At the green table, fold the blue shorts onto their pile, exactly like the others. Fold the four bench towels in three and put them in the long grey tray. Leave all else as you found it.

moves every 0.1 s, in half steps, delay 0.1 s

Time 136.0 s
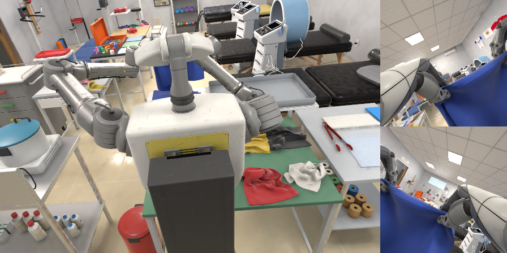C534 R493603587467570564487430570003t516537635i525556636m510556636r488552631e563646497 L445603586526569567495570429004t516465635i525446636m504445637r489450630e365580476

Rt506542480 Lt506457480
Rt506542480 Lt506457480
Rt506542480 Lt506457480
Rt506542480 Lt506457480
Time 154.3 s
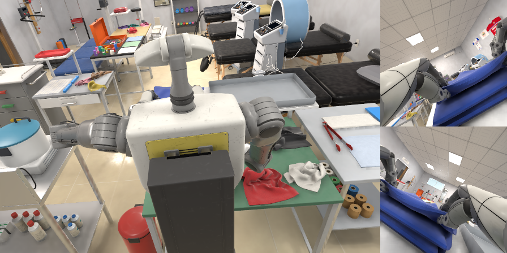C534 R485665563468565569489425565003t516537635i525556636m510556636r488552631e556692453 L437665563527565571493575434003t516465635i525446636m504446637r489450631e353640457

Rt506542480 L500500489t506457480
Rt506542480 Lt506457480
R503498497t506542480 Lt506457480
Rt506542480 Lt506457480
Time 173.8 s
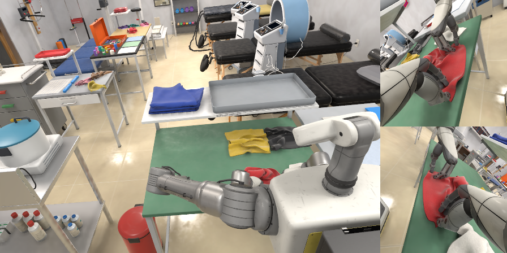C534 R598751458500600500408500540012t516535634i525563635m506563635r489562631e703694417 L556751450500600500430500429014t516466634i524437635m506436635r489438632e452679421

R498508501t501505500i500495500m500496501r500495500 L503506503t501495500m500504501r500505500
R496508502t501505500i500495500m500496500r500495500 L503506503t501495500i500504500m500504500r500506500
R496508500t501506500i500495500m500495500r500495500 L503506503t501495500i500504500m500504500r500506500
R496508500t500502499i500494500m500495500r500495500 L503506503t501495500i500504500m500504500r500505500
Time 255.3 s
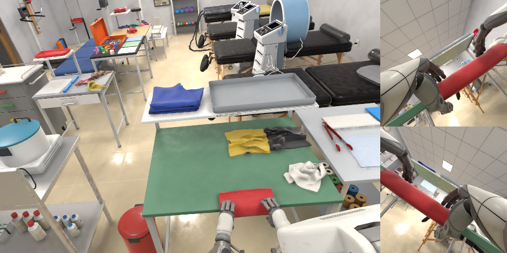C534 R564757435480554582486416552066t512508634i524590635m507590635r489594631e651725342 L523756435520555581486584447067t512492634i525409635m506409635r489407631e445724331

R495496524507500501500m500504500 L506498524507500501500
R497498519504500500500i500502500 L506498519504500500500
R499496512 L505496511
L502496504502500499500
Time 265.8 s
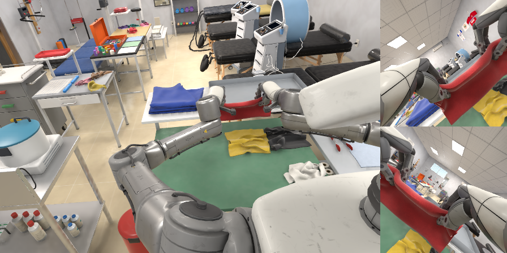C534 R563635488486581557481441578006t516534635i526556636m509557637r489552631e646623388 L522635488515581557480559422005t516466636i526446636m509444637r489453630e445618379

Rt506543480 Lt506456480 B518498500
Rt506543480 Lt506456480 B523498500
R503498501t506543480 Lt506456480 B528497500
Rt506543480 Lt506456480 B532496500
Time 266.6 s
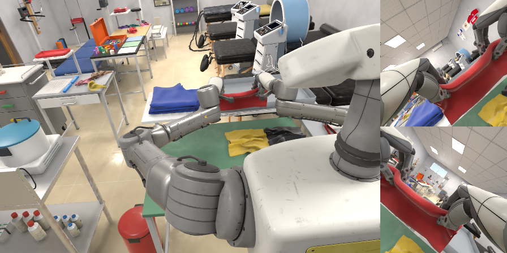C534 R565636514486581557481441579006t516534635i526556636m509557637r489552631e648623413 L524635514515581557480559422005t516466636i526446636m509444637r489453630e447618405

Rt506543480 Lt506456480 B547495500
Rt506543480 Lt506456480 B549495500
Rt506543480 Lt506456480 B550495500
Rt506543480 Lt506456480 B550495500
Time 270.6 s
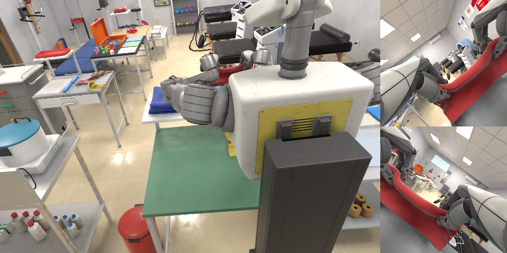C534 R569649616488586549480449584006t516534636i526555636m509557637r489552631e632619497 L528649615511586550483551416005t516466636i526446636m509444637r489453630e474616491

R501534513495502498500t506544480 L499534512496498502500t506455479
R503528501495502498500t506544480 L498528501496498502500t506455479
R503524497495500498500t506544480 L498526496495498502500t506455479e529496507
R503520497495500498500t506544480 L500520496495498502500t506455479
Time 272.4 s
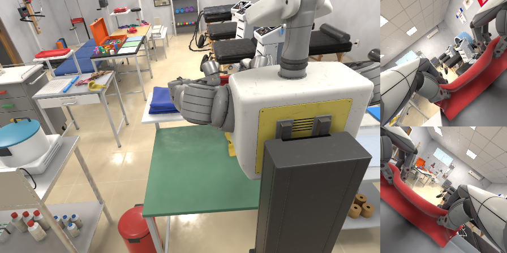C534 R569661614490589544482455588006t516534636i526555636m509557637r489552631e629623496 L528661614508589544483545412005t516466636i526446636m509444637r489453630e477619491

R504516474495502498500t506544480 L499516474494496501500t506455479
R503516477495502498500t506544480 L499516474t506455479
R502516475495502498500t506544480 L499516474495498502500t506455479
R502516475495502498500t506544480 L498516475495498502500t506455479
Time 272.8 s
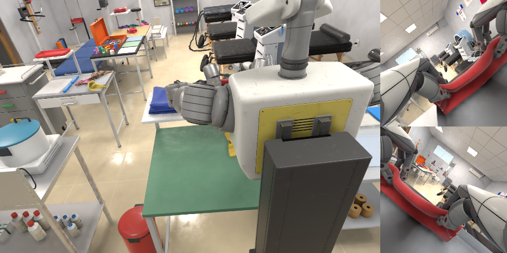C534 R569665609492591541483458589006t516534636i526555636m509557637r489552631e631625494 L528665609507591541485542410005t516466636i526446636m509444637r489453630e475621489

R502516475493500499500t506544480 L499516474494498501500t506455479
R502518475493500499500t506544480e503498501 L499518474494500501500t506455479
R502516475493500499500t506544480 L498518475494500501500t506455479
R503516477492500497500t506544480 L498518477493500503500t506455479
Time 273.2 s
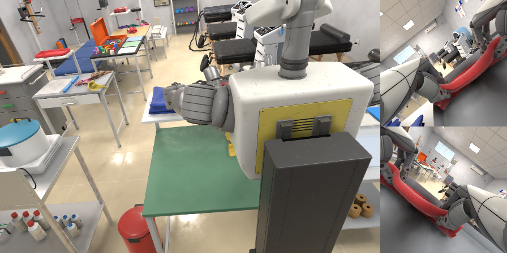C534 R569669604492593537483462591006t516533636i526555636m509557636r489552631e634626493 L528669604507592538485538409005t516466636i526446636m509444637r489453630e472623488

R502516479t506544480 L499516478493500503500t506455479
R502512484495500498500t506544480 L499512483t506455479
R503506488t506544480i493477489 L497508488t506455479
Rt506544480 Lt506455479
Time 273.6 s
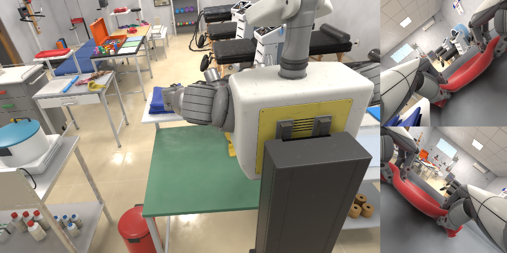C534 R569672601493594534483465592006t516533636i526555636m509557636r489552631e635627493 L528672601506594535485535408005t516466636i526446636m509444637r489453630e471624487

R503500497t506545480 Lt506455479
Rt506545480 L498500496498498501500t506455479
Rt506545480m496486493 Lt506455479
Rt506545479 L498498496t506455479
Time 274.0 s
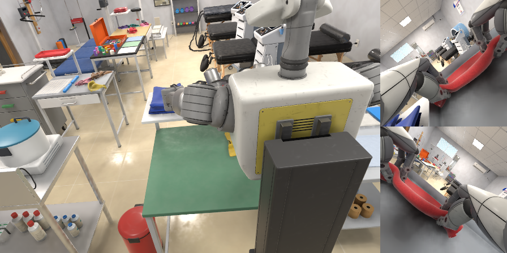C534 R569672601493594534482465592007t516533636i525555636m506557637r489551631e635627493 L528672601505594534485535407005t516466636i526446636m509444637r489453630e471624487

Rt506545480 Lt506455479
Rt506545479 Lt506455479
Rt506545480 Lt506455479
R503498497t505537485i496483492m504490495r500502500 L498498495t505463484i495516492m497509494r500496501
R504498494t501514495i499502499m504506499r500518503 L499496492500500500500t501486495i499496500m498493499r500481503
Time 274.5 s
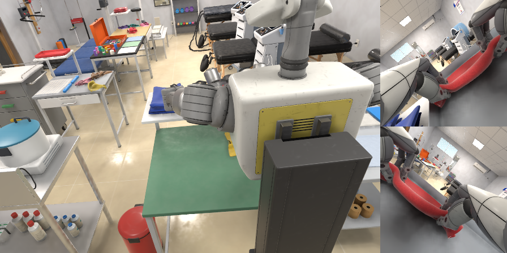C534 R569672601493594534482466592007t516533636i523556636m502556636r488551631e635627493 L528672601505594534485535407005t516466636i525445636m508444637r489451630e471624487

R505496491502500499500t498491499i502518501m503520500r499526502 L498496490t498510499i501481501m499482499r500468503e501496502
R504496489t498485499i504521500m502519499r500525501 L498496490502500499500t498516499i501479500m499478499r500476501e497496499
R501496488503500501500t497483499i502520498m502516498r501513499 L500496489t497518499i499480499m499481499r500490499
R499494487t499492499i500511498m501509499r501506499 L501496488503500501500t499509499i499489498m499491499r500494499
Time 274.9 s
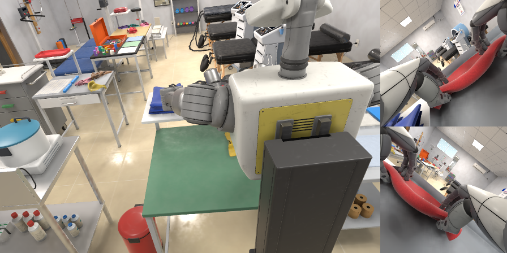C534 R569672600493593535482464592040t514521634i525578636m506577635r488579632e637628492 L528672599506593535485536408041t514478634i525422637m506420635r489423632e469623486

R500494489i500504499 L501496488t500502500i500497499m500498500
R501494488502500499500t500501500i499500500m500501501 L501494488502500499500t500499500m500501500
R501496488i500499500 L501494488
R501496488503500501500 L501494488
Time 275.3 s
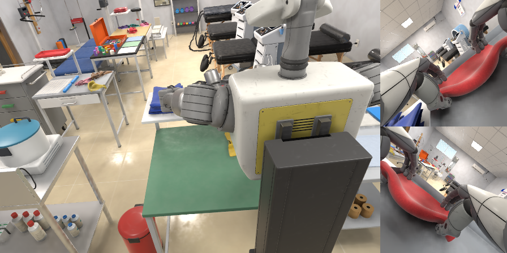C534 R569671598493593536482463591046t514520634i525582635m507581635r489581632e638629491 L528671598506593536485537408046t514480634i525419635m506418635r489418632e467624485

R500496489 L500496491502500499500
R500496491 L500496491
hold
hold
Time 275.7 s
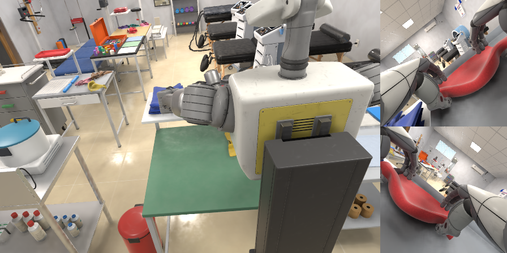C534 R569671597493593537483463591045t514520634i525581635m507581636r489581632e639630491 L528671597506593537486538408046t514480634i525419635m506418635r489418632e466625485

hold
L501498497
hold
R499496494 L501498493
R500496489 L500498489
R501498482503500501500 L499496483503500501500
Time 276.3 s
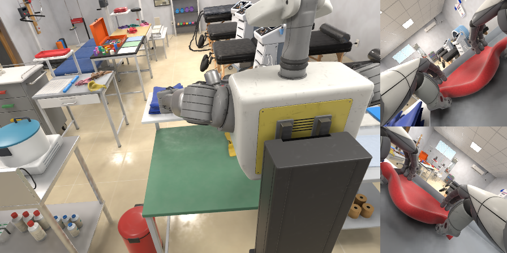C534 R569671596493593537482463591045t514520634i525581635m507581636r489581632e640630490 L528671596506593537485538408046t514480634i525419635m506418635r489418632e465625484

R503496477 L498494477
R501496473 L501494473502500499500
R501494473502500499500 L501494473
R499492474 L501492473
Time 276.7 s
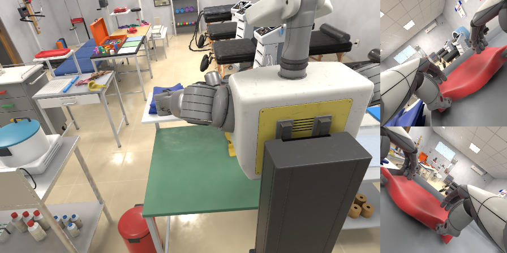C534 R569670591493592538483461590045t514520634i525581635m507581636r489581632e643632488 L528670591506592539486539409046t514480634i525419635m506418635r489418632e462627482

R499488474 L499486474
R499482474e512492501 L499482474
R501476473e514488502 L500478471
R502466471e514486502 L500468470
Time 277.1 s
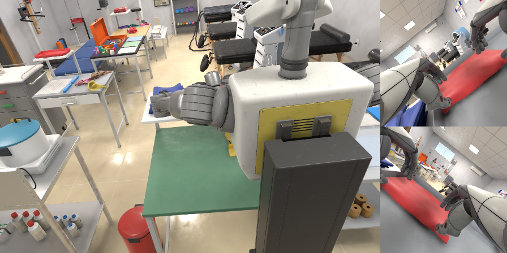C534 R569667586493592539483461590045t514520634i525581635m507581636r489581632e647631487 L528667586506592539486539409046t514480634i525419635m506418635r489418632e458626480

R501456469e514484502 L501456469
R500454471e513482505 L501454473
R499460478e509484505 L501460478
R501474487e502488505 L501474487
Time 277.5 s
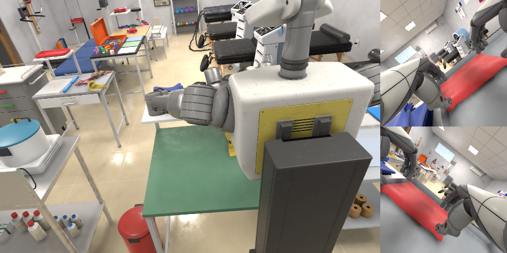C534 R569658581493592539483461590045t514520634i525581635m507581636r489581632e651628487 L528658581506592539486539409046t514480634i525419635m506418635r489418632e453622480

Re497494503
L501498497
hold
hold
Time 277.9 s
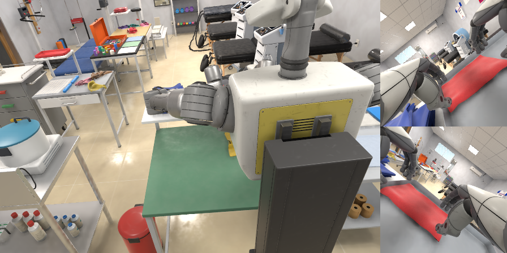C534 R569657581493592538483461590045t514520634i525581635m507581636r489581632e651627487 L528657580506592538486539409046t514480634i525419635m506418635r489418632e453622480

B495499500
B484496500
B470492500
B458488500
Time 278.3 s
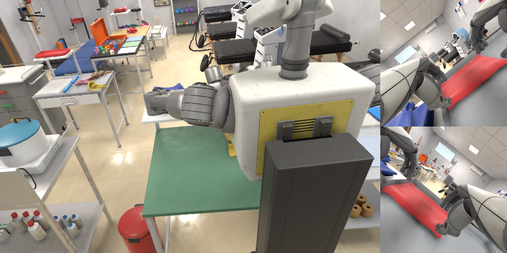C534 R570658576493592538482461591045t514520634i525581635m507581636r489581632e653627481 L529658575506592538486538409046t514480634i525419635m506418635r489418632e454621473

B448486501
B442485501
B441484500
B444485500
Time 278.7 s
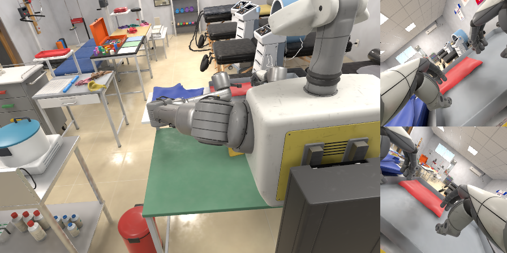C534 R578656550493592539483461590045t514520634i525581635m507581636r489581632e660627458 L537656550506592539486539409046t514480634i525419635m506418635r489418632e462621450

B451487501
L498504505500500500500 B461490501
B473493500
hold
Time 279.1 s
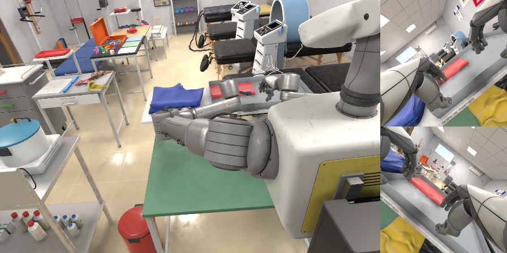C534 R583657534492592539482461590045t514520634i525581635m507581636r489581632e665627442 L542657533506592539486539409046t514480634i525419635m506418635r489418632e467622433

hold
hold
hold
L500492491
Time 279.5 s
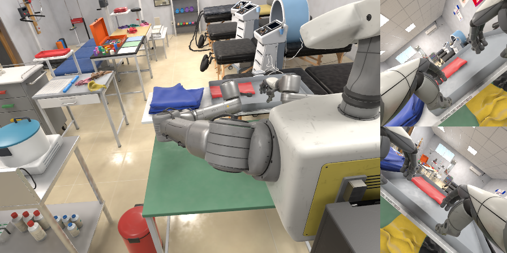C534 R583658535493592538482461590045t514520634i525581635m507581636r489581632e665627441 L542658534506592538486539409046t514480634i525419635m506418635r489418632e467622433

hold
hold
hold
hold
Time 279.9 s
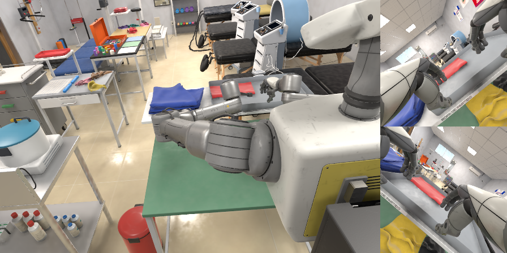C534 R583657533492592539482461590045t514520634i525581635m507581636r489581632e665627441 L542657533506592539486539409046t514480634i525419635m506418635r489418632e467622432

hold
hold
R505498482497496499500t500503500i500498500m500498499r500498500 L500498480498504501500t500497500i500503500m500503500r500503499
R511500466495492498500t500503500i500499500 L497500464495508502500t500496500i500502500m500501500
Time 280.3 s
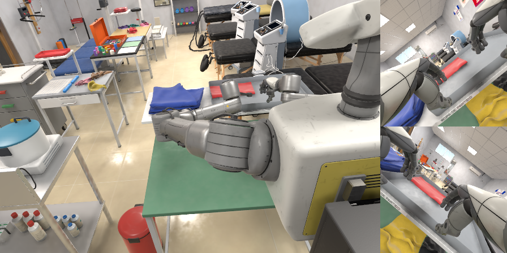C534 R583657533492592538481462590044t514521634i525581635m507581635r489581632e666627441 L542657532506592538485538409044t514480634i525419635m506419635r489419632e466621432

R517504449492486497500t501510499i499495500m500497500 L496504447492510501500t501489499i500506499m500503500r500502500
R519508439489482496500t500501500i500498500m500499500 L496508436488514503500t499500500i500501500m501500500
R522510436488480497500t500504499i500497500m500499500 L495510430486516504500t500502500m500501500
R523510433487480495500t499496500i500501500m500501500e550474484 L494510428486516504500e461474482
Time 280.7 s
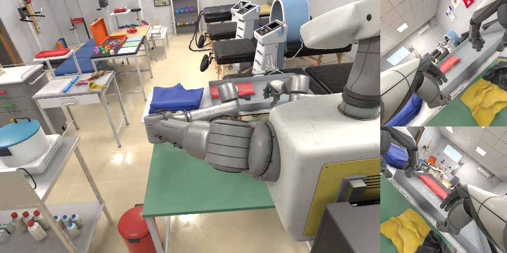C534 R587659521491595530470468590036t515526634i525577635m506578635r489579632e676625437 L541659520507595531475532408038t514476634i525422635m507421635r489421631e459619428

R523510433487482495500e548468485 L494510428486516504500
R522508436487482495500t499497501e543474483 L494508433486516502500
R518506446488484497500e533480485 L494508443487514501500
R513506461490488498500e523482492 L496506458492510501500
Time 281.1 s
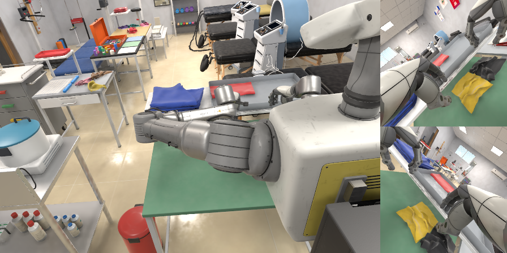C534 R591661508491597521457477587040t514523634i524578635m507579635r489579632e686620432 L540661506508597522465523409039t514477634i525422635m506421635r489421631e451614424

R506504480 L498502477
R501500493
hold
L499498498498500501500
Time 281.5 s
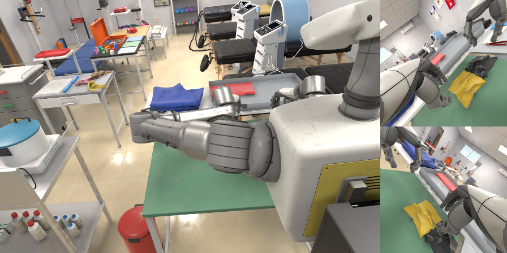C534 R592662506490598519455479587040t514523634i524578635m507579635r489579632e687619432 L540662503508598520463521410039t514477634i525422635m506421635r489421631e450614423

hold
hold
L501498497
hold
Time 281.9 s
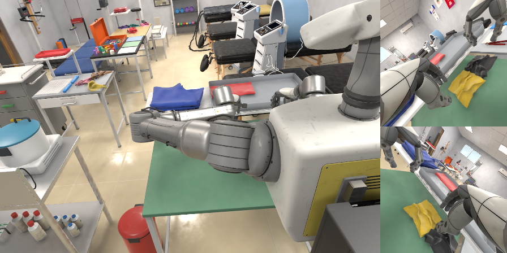C534 R592662505491598519455479587040t514523634i524578635m507579635r489579632e687619432 L539662503508598519463521410039t514477634i525422635m506421635r489421631e450613423

R501500497 L501502497
R501508497e496508502 L501508497e503510501
R501518497e496518502 L501516497e503520501
R499528498e497530503 L499526498e502530504
R499536498e497540503 L499536498e502538504
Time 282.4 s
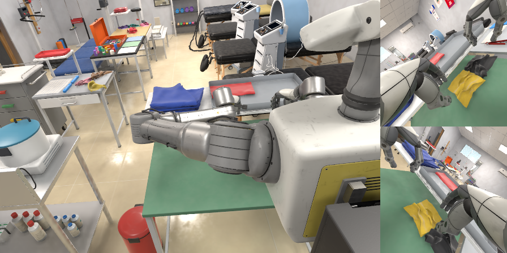C534 R592665505491598519455479587040t514523634i524578635m507579635r489579632e687623432 L540665503508598519463521410039t514477634i525422635m506421635r489421631e450617423

R501544497e496546502 L499546498e503546501
R501550497e496550500 L501552497e504550500
R500550496e496550500 L501550497e504550500
R498544496e496546502 L501544497e503546501
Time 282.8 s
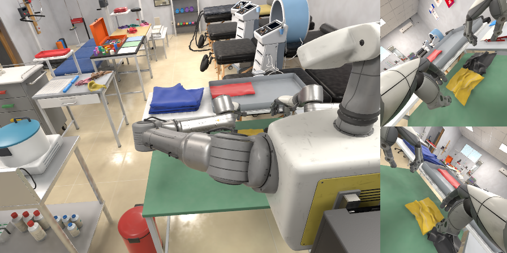C534 R592675506491598519455479587040t514523634i524578635m507579635r489579632e687633431 L540675503508598519463521410039t514477634i525422635m506421635r489421631e450627423

R499540498e497542503 L501538497e503542501
R499536498e497540503 L498536496e501540502
R501538497e497542503 L499538498e501542502
R501540497e496544502 L499542498e503544503
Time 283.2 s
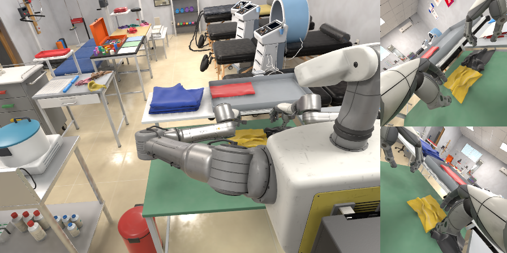C534 R592684506490598519455479587040t514523634i524578635m507579635r489579632e687642432 L539684503508598519463521410039t514477634i525422635m506421635r489421631e450636423

R501540497e496542502 L501540497e503542503
R499536498e497540503 L501538497e503540503
R499540498e497542503 L501538497e503542503
R499542498e496544502 L499542498e503544501
